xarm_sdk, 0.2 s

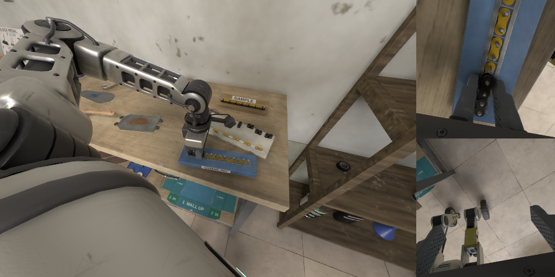R 373 -279 235, 0 0 -100, 0 -100 0, 110. L 315 253 37, 0 0 -100, -89 -46 0, 21. Base. Head 39 48. Camera 102 49 428, 53 42 -74, 62 -78 0
right.set_servo_cartesian([372.6, -279.4, 235.4, 180.0, 0.0, -0.1])
right.set_gripper_position(850)
left.set_servo_cartesian([315.2, 253.1, 37.3, -179.8, 0.1, -62.8])
left.set_gripper_position(160)
base.move(0.0, 0.0, 0.0)
head.move(38.6, 47.7)

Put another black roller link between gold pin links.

left.set_servo_cartesian([315.2, 253.1, 45.3, -179.8, 0.1, -64.8])
left.set_gripper_position(214)
base.move(-0.2, 0.0, 0.0)
